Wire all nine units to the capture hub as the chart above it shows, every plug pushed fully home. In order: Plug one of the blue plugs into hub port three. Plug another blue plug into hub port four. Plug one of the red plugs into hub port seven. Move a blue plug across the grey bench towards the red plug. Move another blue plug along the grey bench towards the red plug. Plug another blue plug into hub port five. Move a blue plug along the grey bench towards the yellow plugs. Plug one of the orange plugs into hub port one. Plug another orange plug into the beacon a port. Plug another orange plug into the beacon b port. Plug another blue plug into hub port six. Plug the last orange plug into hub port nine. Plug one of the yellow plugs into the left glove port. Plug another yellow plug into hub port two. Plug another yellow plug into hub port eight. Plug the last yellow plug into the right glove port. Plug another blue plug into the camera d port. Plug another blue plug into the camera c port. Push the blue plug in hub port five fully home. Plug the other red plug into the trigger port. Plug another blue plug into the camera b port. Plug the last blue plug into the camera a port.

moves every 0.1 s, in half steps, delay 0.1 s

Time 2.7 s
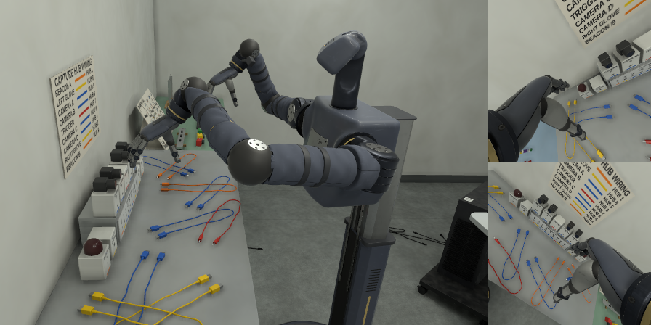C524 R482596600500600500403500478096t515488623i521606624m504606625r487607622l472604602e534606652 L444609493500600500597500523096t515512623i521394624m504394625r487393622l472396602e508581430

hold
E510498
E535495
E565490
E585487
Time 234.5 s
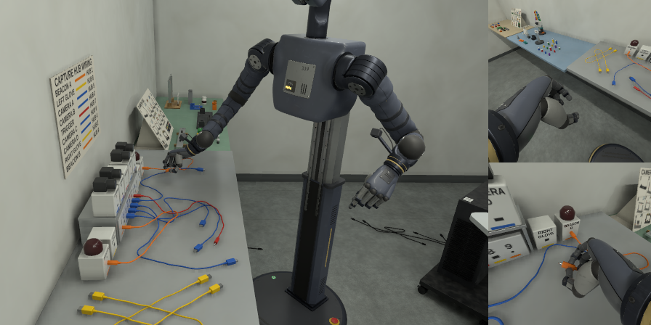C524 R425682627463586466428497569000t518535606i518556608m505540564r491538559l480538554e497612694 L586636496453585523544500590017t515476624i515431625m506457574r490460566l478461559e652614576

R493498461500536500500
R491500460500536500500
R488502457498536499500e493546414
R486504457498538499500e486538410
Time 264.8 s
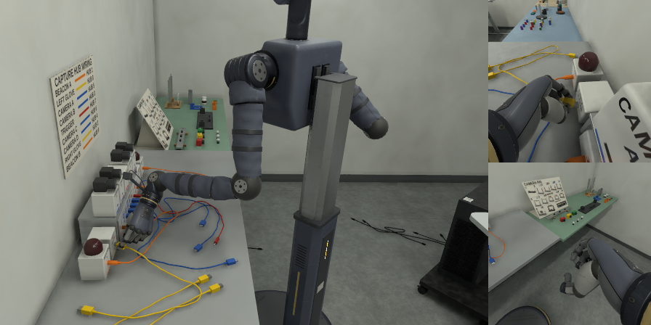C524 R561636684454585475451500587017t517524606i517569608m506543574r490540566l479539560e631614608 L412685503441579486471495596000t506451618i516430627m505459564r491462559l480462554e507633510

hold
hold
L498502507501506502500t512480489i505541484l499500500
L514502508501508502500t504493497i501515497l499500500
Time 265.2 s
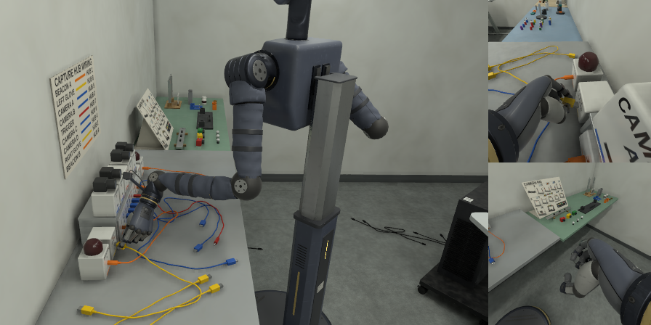C524 R561636685454585475452500587017t517524606i517569608m506543574r490540566l479539560e631614608 L412685503440579487472495596000t506451618i516430627m505459564r491462559l480462554e507633509

L510502505501508502500t499500500i500499500l501500500
L504500500500506500500t500499499i500496500l501500500
L503500497500508500500t501500499i500495500
L503500492500510500500t501502499i500496499
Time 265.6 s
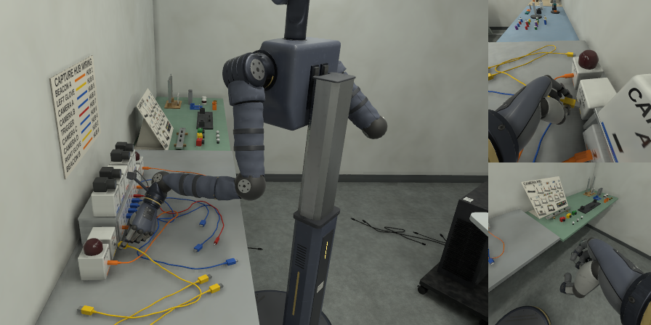C524 R560636685454585475452500588017t517524606i517569608m506543574r490540566l479539560e631614608 L413685504439579490477495597000t505454619i516427627m505460564r491462559l480462554e511632508

L503500490500510500500
R498500501 L501500491500510500500
R498500501 L502502495500508500500t503509504i499505500m501499504r500500502l500499503
R500500500 L504502499500506500500t506512505i499508500m501498507r500499505l500500503
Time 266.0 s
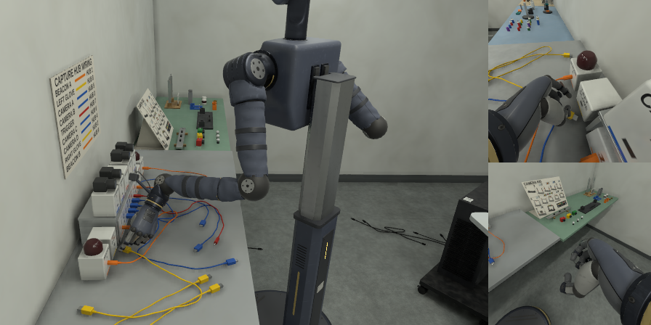C524 R560636685454585475452500587017t517524606i517569608m506543574r490540566l479539560e631614608 L414685502439579495485495599000t506456618i516424626m505460564r491462559l479462554e513631504

Lt507512505i499508499m501498507
Lt505508503i499505499m500498505l500500502
Lt503505502i500503499m500499504
R500500500 Li500502500m500499502r499499501
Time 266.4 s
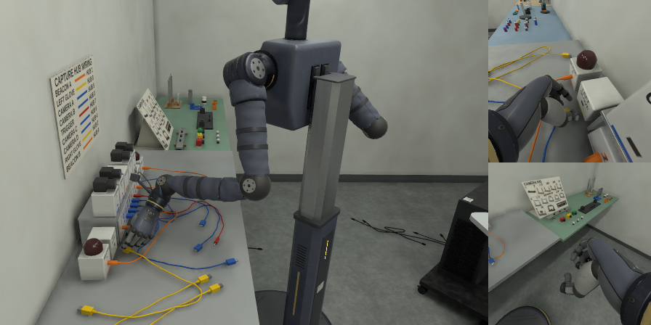C524 R560636685454585475452500587017t517524606i517569608m506543574r490540566l479539560e631614608 L414685502439579496487495599009t513469624i515433626m506457572r491461564l479462557e514630503

Lt501497501i500505500m500499502r499499502l500499502
Lt501495500i500505500
Lt501494500i500506500
Lt500494500i500506500
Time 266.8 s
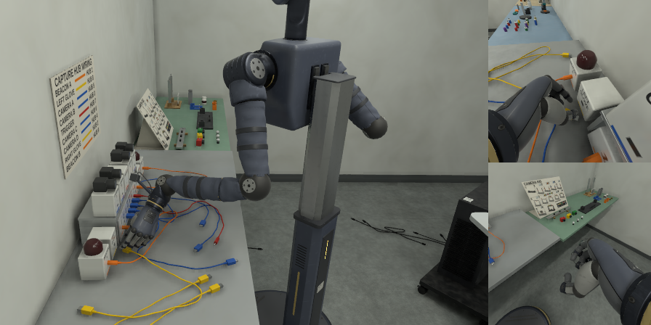C524 R560636685454585475452500587017t517524606i517569608m506543574r490540566l479539560e631614608 L414685502439579496487495599005t515467625i515437626m506457574r490460566l479461559e514630503

Lt500495500i501506500
Lt500495500i501506500
Lt500495500i501506500
Lt500495500i501506500
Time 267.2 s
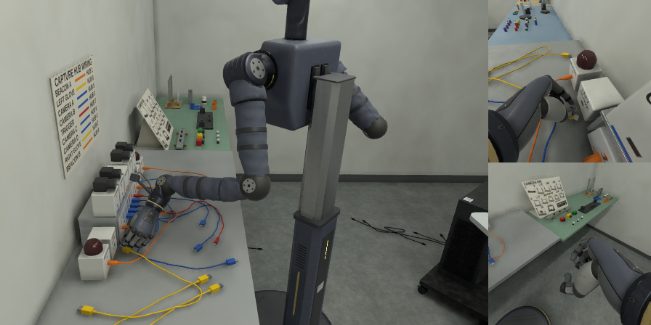C524 R560636685454585475452500587017t517524606i517569608m506543574r490540566l479539560e631614608 L414685502439579496487495599000t515461625i516444626m506456574r490460566l479461560e514630503

Lt501489496i502512496m500500499r500500499l500500499
Lt503474488i505526487m500500497r500500497l500500498
Lt503470486i505529485l501500497
Lt502479492i503518492m500500497r500500497
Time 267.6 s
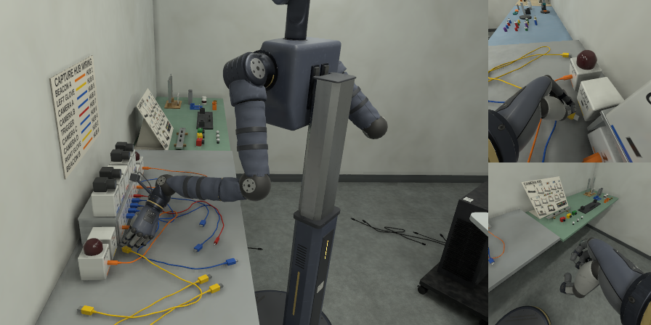C524 R560636685454585475452500587017t517524606i517569608m506543574r490540566l479539560e631614608 L414685502439579496487495599000t514458624i517450625m506456572r490460564l478461558e514630503

Lt507458475i509540473m500500497r500500497l501499497
Lt507462478i508537476m500500497
Lt507466482i507534480m500500497r500500497l500500498
Lt509472486i506529484m500500497r500499497l500500498
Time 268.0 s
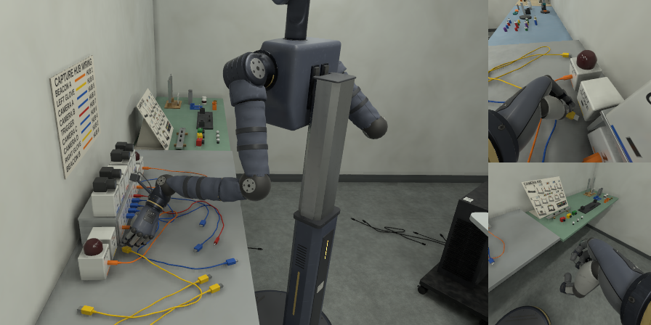C524 R560636685454585475452500587017t517524606i517569608m506543574r490540566l479539560e631614608 L414685502439579496487495599000t508447620i519463620m506456569r490460561l479460555e514630503

Lt511472482i505521483r500499499l500499499
Lt506511505i497485506m500501500r500499501l500499501
Lm500502503r500500504l500500503
Lt511472482i505523482m500502502r500500502
Lt512468480i506528480m500500498r500499498l501500499
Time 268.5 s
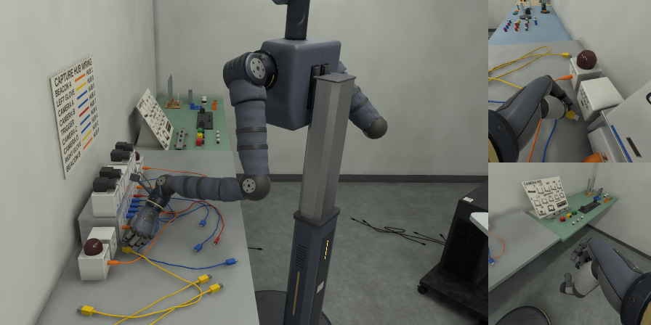C524 R560636685454585475452500587017t517524606i517569608m506543574r490540566l479539560e631614608 L414685502439579496487495599000t508449621i519460621m506456569r490459561l478460555e514630503

Li506525481m500500497r500500497
Lt507512506i497483508m500500497r500500497
Lm500502501r500500501l500500501
Lm500503503r500500504l500501503
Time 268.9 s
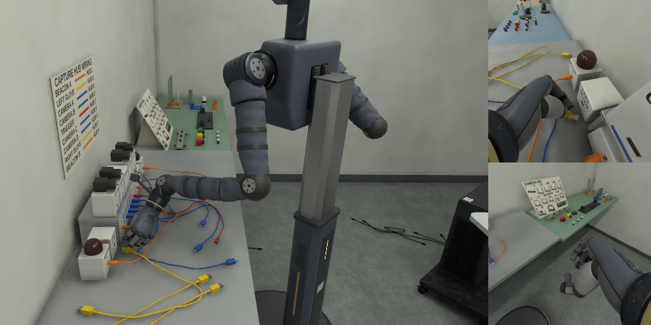C524 R560636685454585475452500587017t517524606i517569608m506543574r490540566l479539560e631614608 L414685502439579496487495599000t508445618i520468617m506454568r490459559l479460554e514630503

Li498489504m500502504r500500505l500501504
Lm500501504r500501504
Lm500500504l500500502
L504500500r500500502
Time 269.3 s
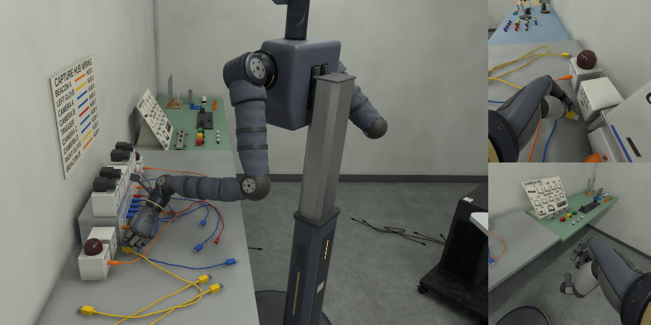C524 R560636685454585475452500587017t517524606i517569608m506543574r490540566l479539560e631614608 L414685502439579496487495599000t507451622i518459622m506457571r490459564l479461558e514630503

L524500501e519492493
L545500504l501500501e535488491
L552500506m500500501
L551500504
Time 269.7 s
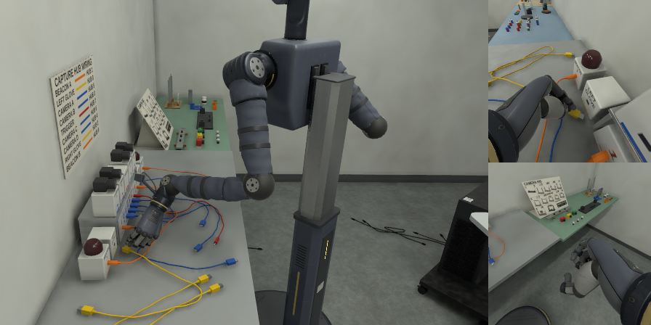C524 R560636685454585475451500587017t517524606i517569608m506543574r490540566l479539560e631614608 L419685502439579496487495599000t507451622i518458622m506456573r490459566l479461559e518628502

L544504503
L536510504
L534514504
L535514502
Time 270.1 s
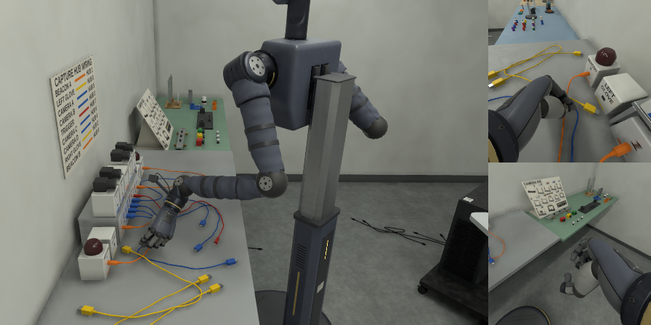C524 R560636685454585475452500587017t517524606i517569608m506543574r490540566l479539560e631614608 L429686503439579496487495599000t507451622i518458622m506456574r490459566l479461559e527626502

L536514503e523490498
L531512503
L518508502
hold
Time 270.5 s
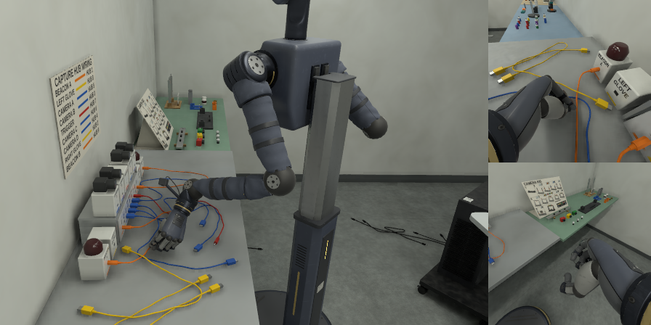C524 R560636685454585475452500587017t517524606i517569608m506543574r490540566l479539560e631614608 L437689504438579496487495599000t507451622i518458622m506456574r490459566l479461559e532624502

hold
hold
hold
hold
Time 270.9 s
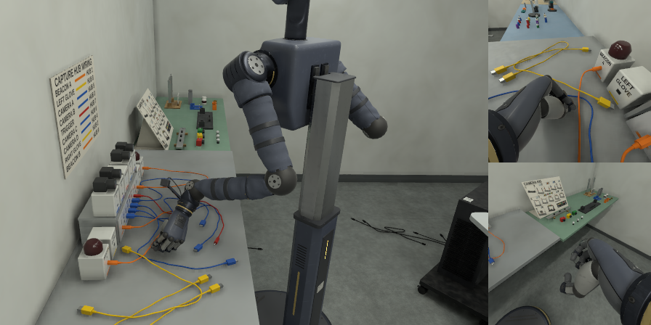C524 R560636685454585475452500587017t517524606i517569608m506543574r490540566l479539560e631614608 L437690504439579496487495599000t507451622i518458622m506456574r490459566l479461559e533624502

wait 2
L499498498t508510503i498487504
L499486498t507518503i497479504
L502472499t507523503i497476504
L509462501t507520502i497476503
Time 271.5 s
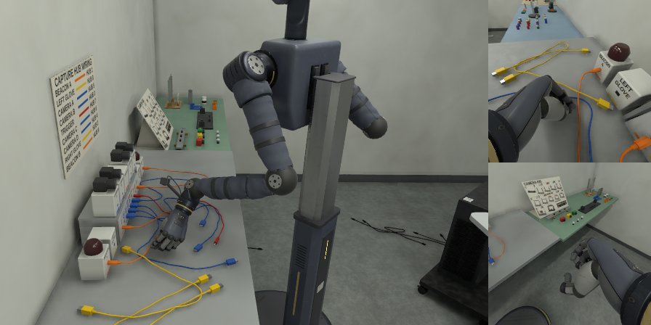C524 R560636685454585475452500587017t517524606i517569608m506543574r490540566l479539560e631614608 L437687504439579496487495599000t508458623i517452624m506456574r490459566l479461559e533624502

L513456501i499488500
L516454502e518484487
L513458501e516484485
L508476499
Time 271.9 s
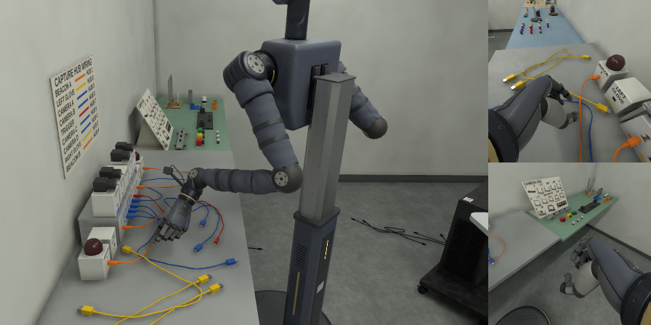C524 R560636685454585475452500587017t517524606i517569608m506543574r490540566l479539560e631614608 L440678504439579496487495599015t515474624i516433626m506456574r490459566l479461559e537621500

hold
L500500500
hold
L498496501
L488476502502502495500e482498481
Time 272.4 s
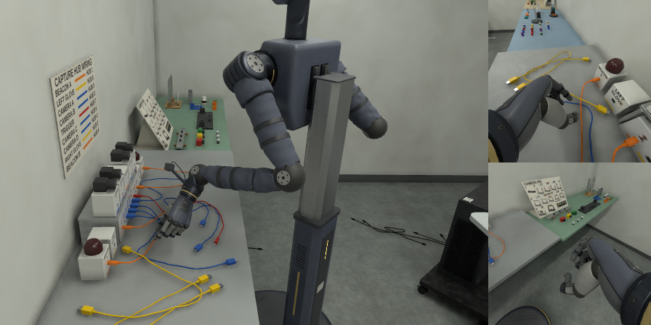C524 R560636685454585475452500587017t517524606i517569608m506543574r490540566l479539560e631614608 L441676504439579496487495599015t515475624i516432626m506456574r490459566l479461559e538620499

L474456504504508488500e454492453
L458456501507514478500e439494453
L445468495508522471500e433500464
L438488489509528469500e427496461
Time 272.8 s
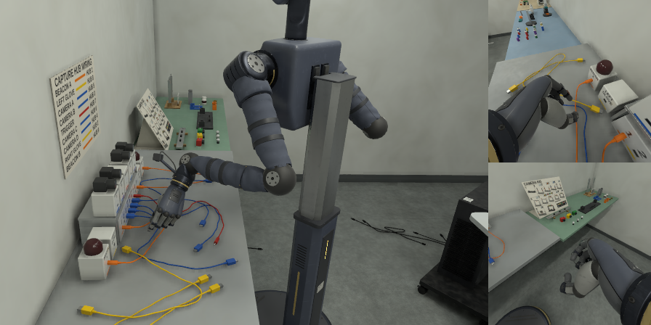C524 R560636685454585475451500587017t517524606i517569608m506543574r490540566l479539560e631614608 L434668505449586504494492599015t515475624i516432626m506456574r490459566l479461559e530619492

L440508482510532470500e428486457
L448528475508536476500e444474455
L456544470505540485500e460468457
L468550467502542499500
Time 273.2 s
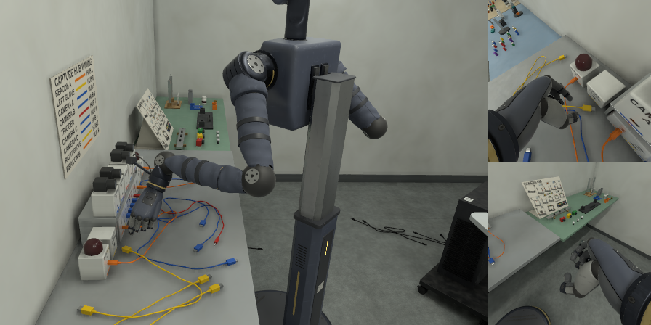C524 R560636685454585475452500587017t517524606i517569608m506543574r490540566l479539560e631614608 L423672501470593520517485597015t515475624i516432626m506456574r490459566l479461559e515616483

L483548468501542513500
L501538476500536523500
L513528484501530532500
L518516491503526535500
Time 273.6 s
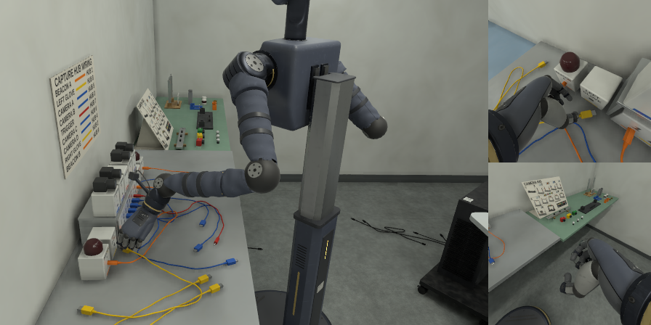C524 R560636685454585475452500587017t517524606i517569608m506543574r490540566l479539560e631614608 L419681495468590529546488588015t515475624i516432626m506456574r490459566l479461559e517610477

L520508497505522535500
L518506508504516528500
L516506515503510518500
L509504512502506510500
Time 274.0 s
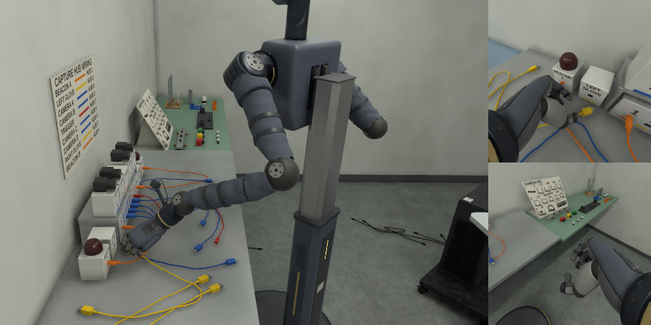C524 R560636685454585475452500587017t517524606i517569608m506543574r490540566l479539560e631614608 L422683496454580537561498580015t515475624i516432626m506456574r490459566l479461559e530610482

hold
hold
L500500500
hold
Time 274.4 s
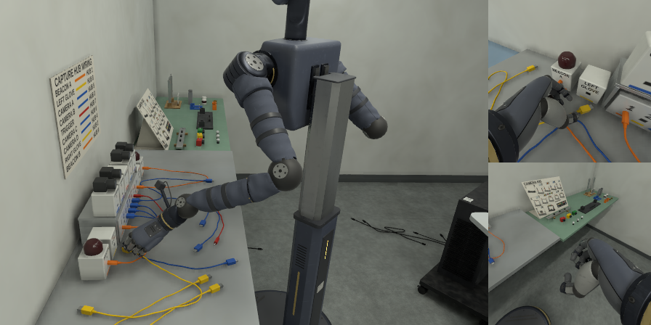C524 R560636685454585475452500587017t517524606i517569608m506543574r490540566l479539560e631614608 L423683497452579538562500578015t515475624i516432626m506456574r490459566l479461559e533611485

hold
L485506512500498500500
L473512523500496500500e476524516
L471520526500496500500e474530523
L474526523498496501500e479534529
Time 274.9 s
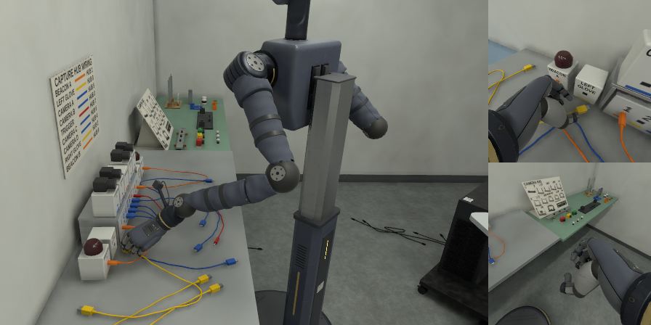C524 R560636685454585475452500587017t517524606i517569608m506543574r490540566l479539560e631614608 L420684499451579538561500579015t515475624i516432626m506456574r490459566l479461559e530614487

L485528516498496501500
L493524509
L499520503
L500514500
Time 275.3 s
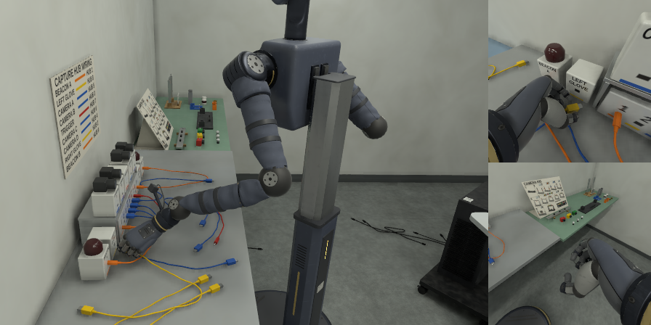C524 R560636685454585475452500587017t517524606i517569608m506543574r490540566l479539560e631614608 L416690503450579536559500581015t515475624i516432626m506456574r490459566l479461559e527620493

L499510498
L499508498
L500504500
hold
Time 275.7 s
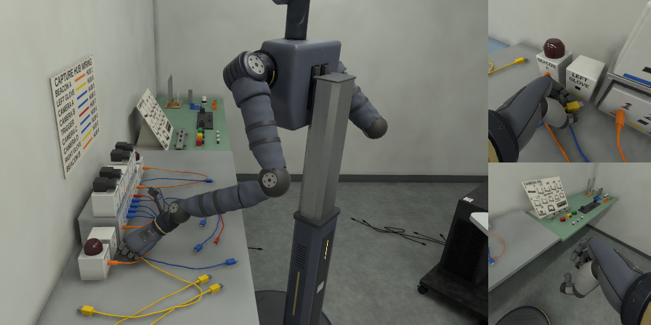C524 R560636685454585475452500587017t517524606i517569608m506543574r490540566l479539560e631614608 L416692503450579536559500581015t515475624i516432626m506456574r490459566l479461559e527622494

hold
Lt499496500i499505500
Li500505500
Li500506500
Lt500496500i501507499
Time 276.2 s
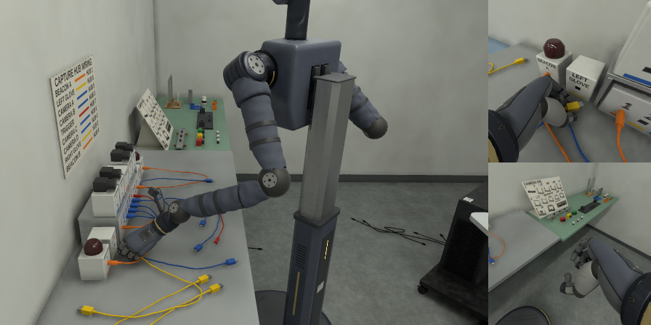C524 R560636685454585475452500587017t517524606i517569608m506543574r490540566l479539560e631614608 L416692503450579536559501581011t515472624i515435626m506456574r490459566l479461559e527622494

Li500507499
Lt499496500i500506500
Lt499499500i500501500
Lt501483495i503517494m500500499r500500499l500500499
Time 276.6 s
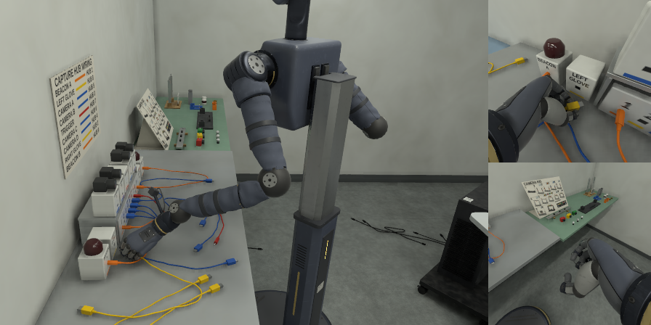C524 R560636685454585475452500587017t517524606i517569608m506543574r490540566l479539560e631614608 L416692503450579536559500581006t516470625i516441626m506456574r490459566l479461559e527622494

Lt503466486i507532484m500500497r500500497l500500497
Lt505457478i509540475
Lm500500497r500500497
Lm500500497r500500497l501500498
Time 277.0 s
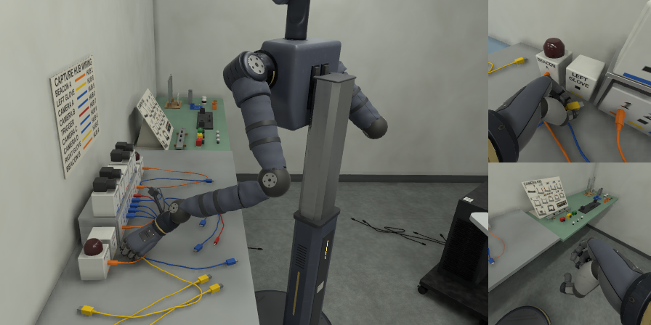C524 R560636685454585475452500587017t517524606i517569608m506543574r490540566l479539560e631614608 L416692503450579536559500581004t516468624i516443625m506456571r490459563l479461557e527622494

Lm500500497l501499498
Lt505458478i509539475m500500497r500500497l501499498
Li509540475m500500497r500500497l500500498
hold
Lm500500497r499499497l500500498
hold
Lm500500497l500499498
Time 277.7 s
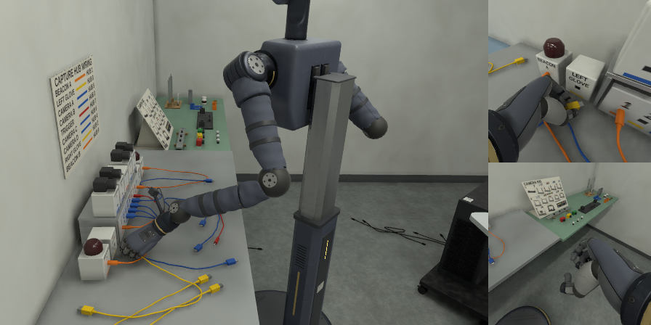C524 R560636685454585475452500587017t517524606i517569608m506543574r490540566l479539560e631614608 L416692503450579536559500581003t516468624i516443625m506456565r490459557l479460552e527622494

Lm499504499r500503501l501502502
hold
hold
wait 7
L499498498
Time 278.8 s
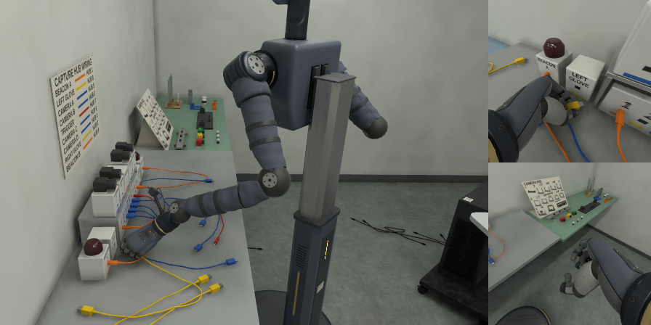C524 R560636685454585475452500587017t517524606i517569608m506543574r490540566l479539560e631614608 L416692503450579536559500581001t516468624i516443625m505460564r490462559l479462554e527622494

L499494498
L500486500
L500480500
L504470499501498497500
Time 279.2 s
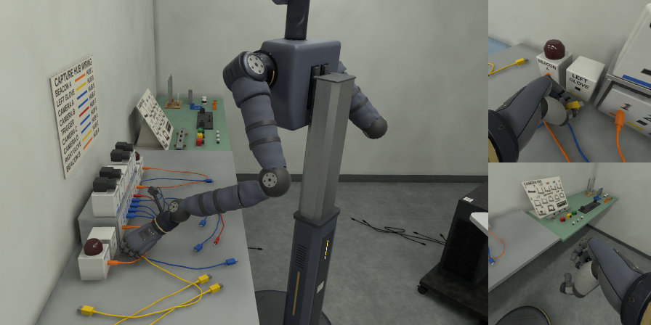C524 R560636685454585475452500587017t517524606i517569608m506543574r490540566l479539560e631614608 L416691503450579536559500581001t516467624i516442626m505460564r490462559l479462554e527621493

L506462498504496494500
L507468495508490486500e489470459
L509478495507484480500e481474462
L513484495507478478500e485486478
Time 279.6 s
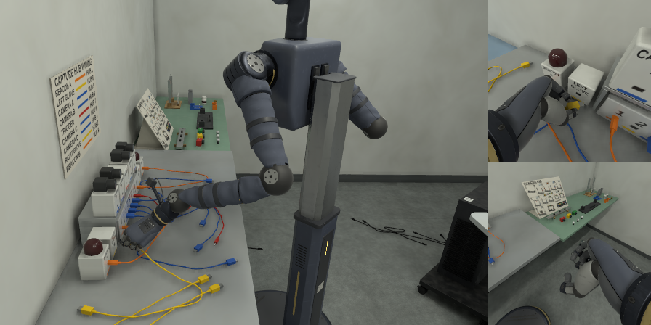C524 R560636685454585475452500587017t517524606i517569608m506543574r490540566l479539560e631614608 L417684502453580536555495583001t516467624i516442626m505460564r490462559l479462554e527616487

L516486496505476479500
L519488499499472481500
L520492501497470486500
L519496504493468492500
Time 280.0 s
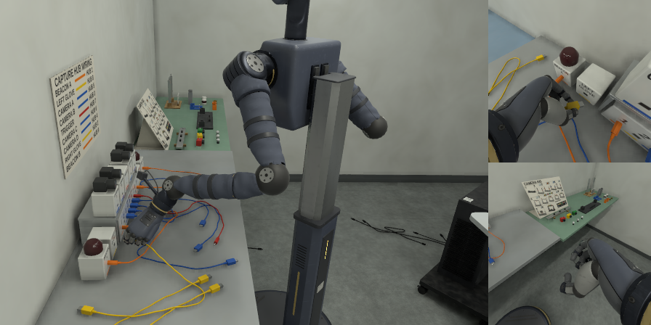C524 R560636685454585475452500587017t517524606i517569608m506543574r490540566l479539560e631614608 L421681501459586530537485592001t516467624i516442626m505460564r490462559l479462554e525616486

L517498504489468498500e504532544
L513502506490470506500e500524534
L510504505489470511500e497520527
L507506506489472515500e493518522
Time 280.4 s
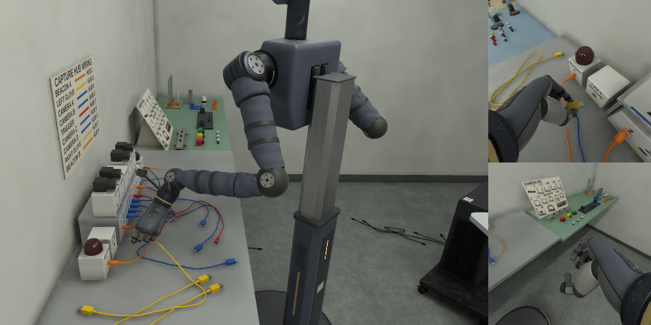C524 R560636685454585475452500587017t517524606i517569608m506543574r490540566l479539560e631614608 L425680501455588515514491599001t516467624i516442626m505460564r490462559l479462554e525622494

L500508506490474519500e489514517
L492510507493478520500e482514515
L484514504494484517500e479516519
L473518502497492510500e473518519
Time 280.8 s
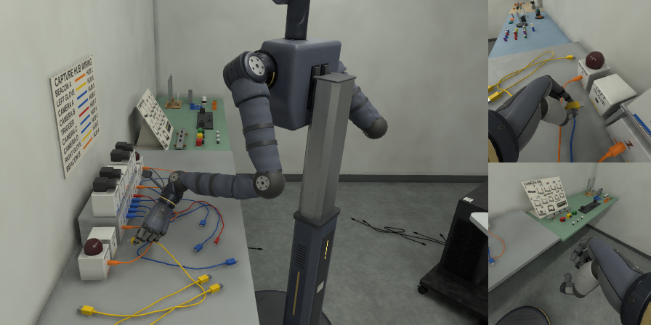C524 R560636685454585475452500587017t517524606i517569608m506543574r490540566l479539560e631614608 L424682502442582498494498600001t516467624i516442626m505460564r490462559l479462554e523625498

L466520500e469514514
L476512499500500500500e477508507
hold
hold
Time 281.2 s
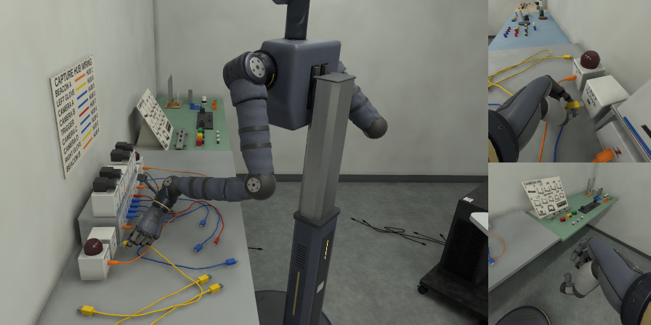C524 R560636685454585475452500587017t517524606i517569608m506543574r490540566l479539560e631614608 L418685502439579495491499600001t516467624i516442626m505460564r490462559l479462554e517628501

hold
hold
hold
L491502499499498503500
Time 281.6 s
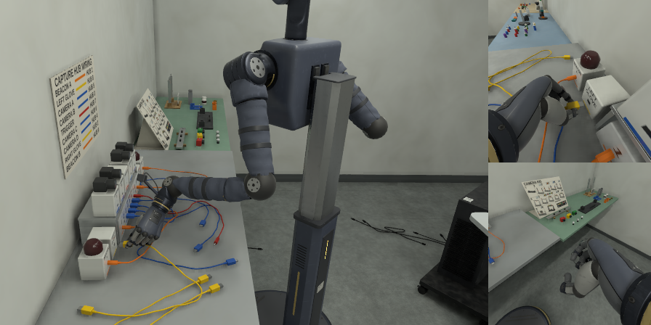C524 R560636685454585475452500587017t517524606i517569608m506543574r490540566l479539560e631614608 L418685502439579495491499600001t516467624i516442626m505460564r490462559l479462554e517628501

L485502499500498504500
L487500499
L491498499
L491500499
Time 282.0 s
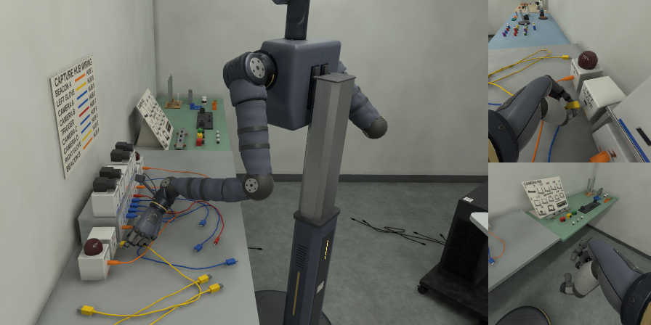C524 R560636685454585475452500587017t517524606i517569608m506543574r490540566l479539560e631614608 L416685502437578494490499599001t516467624i516442626m505460564r490462559l479462554e516629502

L491500499500498500500
L490500502500494500500
L491500505500492500500
L493500505
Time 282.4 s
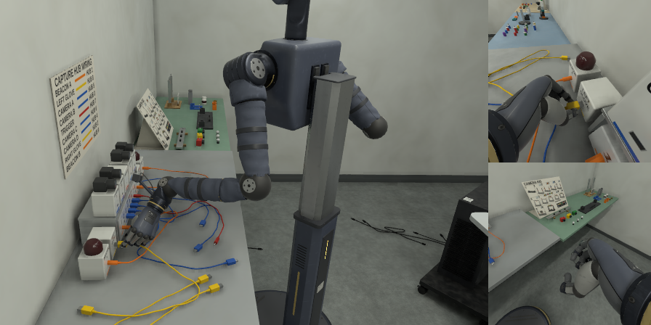C524 R560636685454585475452500587017t517524606i517569608m506543574r490540566l479539560e631614608 L414685502437578493488499599001t516467624i516442626m505460564r490462559l479462554e514630503

hold
hold
L496500500500504500500
L493500498500506500500
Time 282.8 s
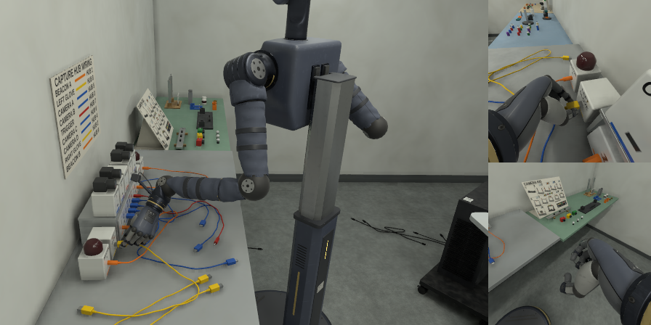C524 R560636685454585475451500587017t517524606i517569608m506543574r490540566l479539560e631614608 L414685502438578491485499599001t516467624i516442626m505460564r490462559l479462554e513631504

L491500499500502500500
L488500502501498502500
hold
L493500503500500500500
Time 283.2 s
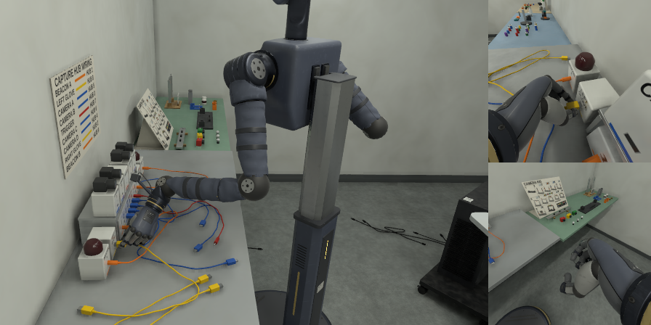C524 R560636685454585475452500587017t517524606i517569608m506543574r490540566l479539560e631614608 L413685502437578492486500599001t516467624i516442626m505460564r490462559l479462554e513631504

L494500502500500500500
hold
L493500503
L490500502500500500500
L486502503500498500500
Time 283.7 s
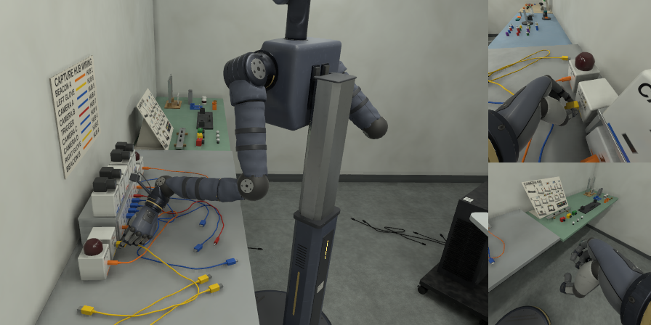C524 R560636685454585475452500587017t517524606i517569608m506543574r490540566l479539560e631614608 L413685502438578491486500599001t515466624i516441626m505460564r490462559l479462554e512631505

L482502505500496500500
L481500505501496502500
L478500504501498502500
L479502502
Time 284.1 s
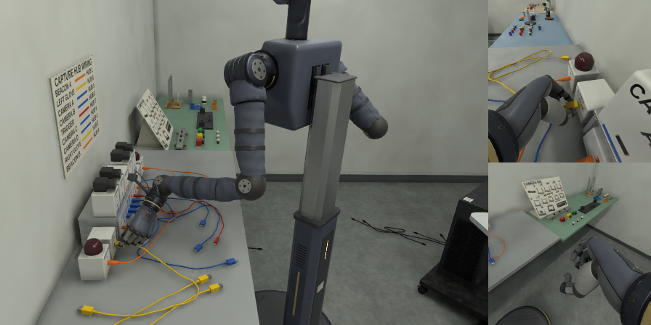C524 R561636685454585475452500587017t517524606i517569608m506543574r490540566l479539560e631614608 L412685502438578489482500598000t514464623i515440626m505460564r490462559l479462554e510632506

hold
hold
hold
hold
L494500502t504479492i504524491e499496492
